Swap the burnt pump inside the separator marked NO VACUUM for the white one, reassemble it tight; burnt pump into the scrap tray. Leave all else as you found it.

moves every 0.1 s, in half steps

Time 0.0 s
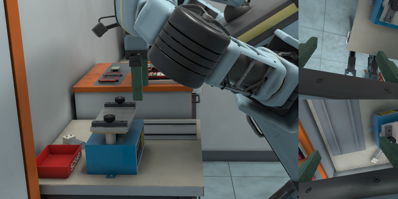C516 R493561579500600500492500400110e523522649 L493566481500600499509501600110e514529410

hold
B495501500
B485503500
B475504500
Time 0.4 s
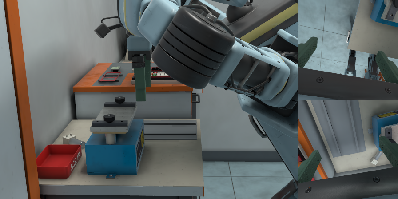C516 R496562578501600500492500400110e525522648 L496566480500600499509501600110e517529409

B475504500
B486503500
hold
hold
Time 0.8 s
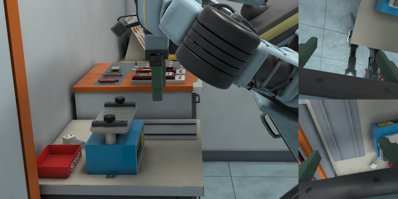C516 R502562577500600500492500400110e532522646 L502566479500600499509501600110e524529407

hold
hold
hold
hold
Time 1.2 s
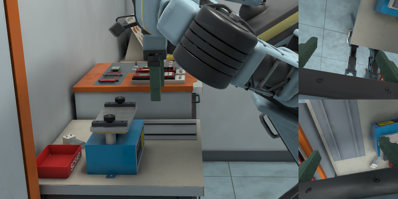C516 R502561577500600500492500400110e532522646 L502566479500600499509501600110e523529408

hold
R496502496500512500460 L496502504500512500460
R493504493500526500460 L493504509502526500460
R487508487500544500460 L483508516502550500460
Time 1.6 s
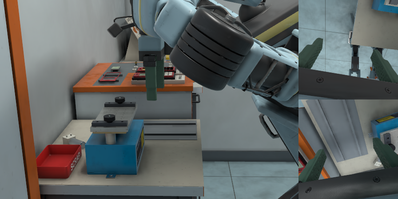C516 R501562576501600500478500402081e531521646 L501566480500600500523500597084e522530408

R480512482500564500460e492486483 L476510520500572500460
R476514478500578502472e492480477 L472512525500586500469
R474516476500584502500e480500478 L472514529500594502500
R474516474500588500500 L470516529500596502500e470510529
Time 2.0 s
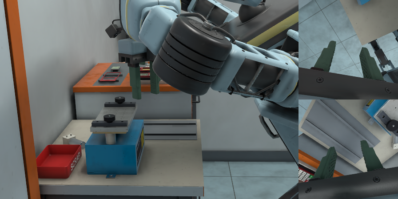C516 R495566571500600500427500431046e528519641 L495569486500600500578500563046e515533413

R472518474498590500500 L468514529500596500500
R472516474498592502500 L468514529500598500500
R474516474500590500500e478506474 L470514529502598502500
R474516474500590500500 L470514529502598502500e474518528
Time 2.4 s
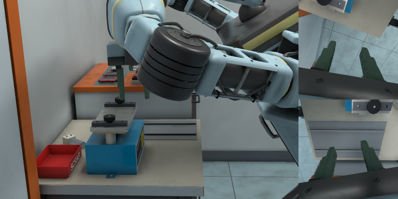C516 R490569566500600500401500485046e524519635 L489572491500600500600500503046e509537420

R472518474500592502500 L468516529500598502500e475514532
R472516474500592502500 L468514529500598502500e475514534
R474516474498590500500 L470514529500598502500e483500530
R474516474498590502500e482506474 L470514529502598502500e486494527
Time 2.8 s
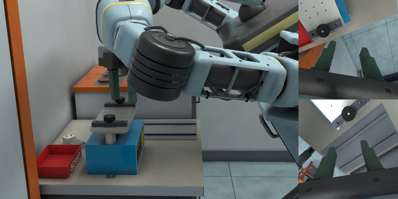C516 R483573559500600500419500558046e521516628 L481576498500600500570500428046e504539427

R474516474500592502500e478514474 L470514529502598502500e485506531
R474516474500590500500e483502467 L470514529500596502500e481516532
R474518476500588500500e491492467 L470516527500596502500e481516532
R476514478500582502500e493490468 L472514527500592502500e483514530
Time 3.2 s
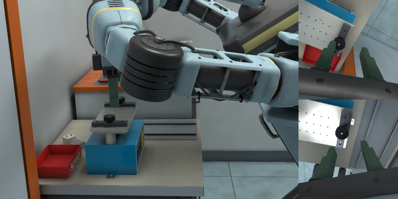C516 R478576554500600500466500594046e517517621 L475578504500600500513500401046e500541433

R478512480500572502500e493492470 L476512524500580500500e486514527
R485510485498554500500e496494478 L481508518500558500500e488510519
R491508491498532500500 L487506511502536502500e495506510
R496502496500516500500 L494502505502518502500
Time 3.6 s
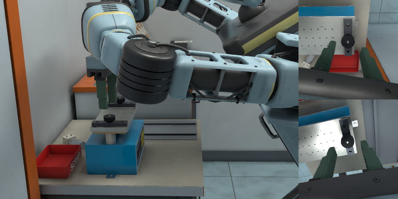C516 R475578551500600500506500600046e516516616 L471580508500600500468500405046e497543438

L500500500500506500500
hold
R500500500
R500502500 L500502500
R500512498 L500512500
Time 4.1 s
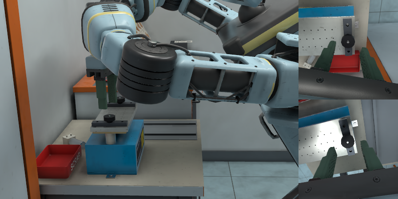C516 R475578551500600500509500600046e516516615 L471581508500600500465500406046e497543438

R500526498 L500526500
R502538498 L500538500
R502544498 L502544500
R502534500 L502534500
